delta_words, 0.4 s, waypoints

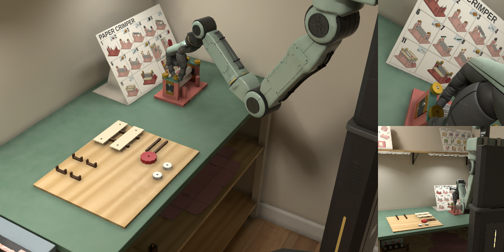R -23 971 1827, 1 100 0, -68 1 73, 9, tips 20 36 149, 21 75 150, 8 54 76, -13 52 67. Base. Camera 1099, 1 55 83, 100 -3 0

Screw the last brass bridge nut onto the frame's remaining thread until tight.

R right 1 down 2 near 1 cw 20 close 9t500510497i501491497m500500500r500500500 B500500500
